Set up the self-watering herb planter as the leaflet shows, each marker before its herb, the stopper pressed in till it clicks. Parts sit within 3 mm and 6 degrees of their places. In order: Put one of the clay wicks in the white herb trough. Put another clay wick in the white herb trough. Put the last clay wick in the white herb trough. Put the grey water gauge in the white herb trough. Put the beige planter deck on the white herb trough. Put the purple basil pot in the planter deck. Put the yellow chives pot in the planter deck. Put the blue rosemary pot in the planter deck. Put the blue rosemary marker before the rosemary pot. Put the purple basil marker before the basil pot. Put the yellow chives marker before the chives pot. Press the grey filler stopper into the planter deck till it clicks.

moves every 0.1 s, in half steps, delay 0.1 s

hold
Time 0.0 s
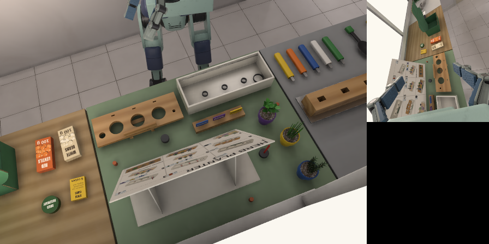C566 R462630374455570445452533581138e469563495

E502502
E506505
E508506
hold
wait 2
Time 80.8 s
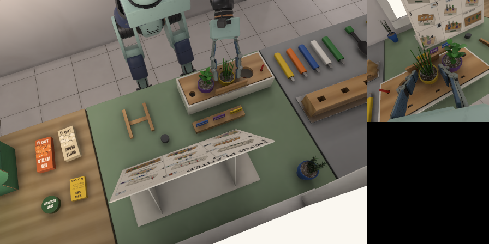C566 R527700385508566425401500488066e470585418

R497474520e487482519
R496460530
R497454535
R500444542500498500500
R506426551
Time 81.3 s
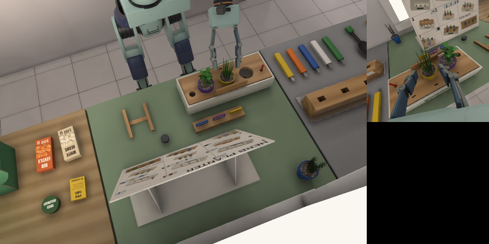C566 R527687395510566425401500487066e465576430

R519418549498498499500e469450591
R538414543498496499500e474462582
R559428520500496500500e493484538
R580450489500494500500e518510479
R589478456500494500500e535530436
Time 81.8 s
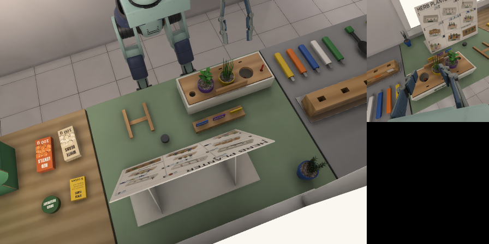C566 R539669402513565425401500483066e462569443

R580506432498492499500e541542423
R570522420496490499500e536546426
R559528414496488499500e526544435
R553530406496486499500e517544438
R546532404497486497500
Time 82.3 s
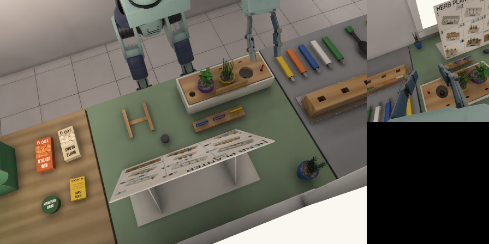C566 R557673381519564426403500475066e471581424

R540534402497486497500
R537534398497484497500
R535534398497482497500
R533532397495482496500e493550447
R530530400494482498500
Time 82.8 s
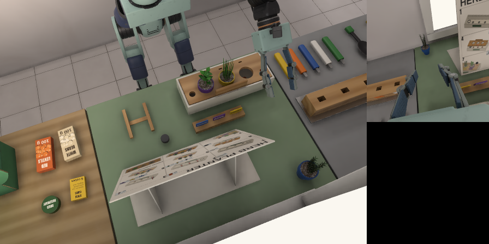C566 R569683351531561427408500461066e472593410

R529532398496482499500
R527530397497482497500
R527530397497480497500
R524530400497482497500
R522530406496486499500
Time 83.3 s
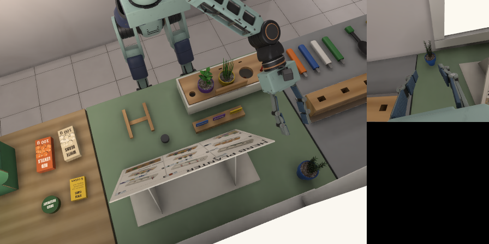C566 R576690327542559431415500448066e472607399

R520528418496488499500
R516524440496490499500
R510516463
R503506484
hold
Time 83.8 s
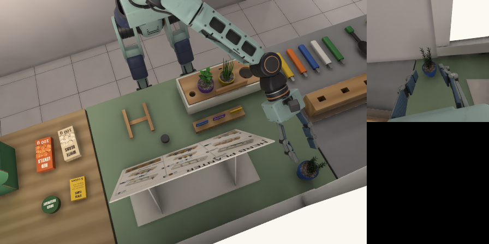C566 R580695313547558433418500443066e475617395

hold
hold
R509514486501500498514
R515524474
R519530470
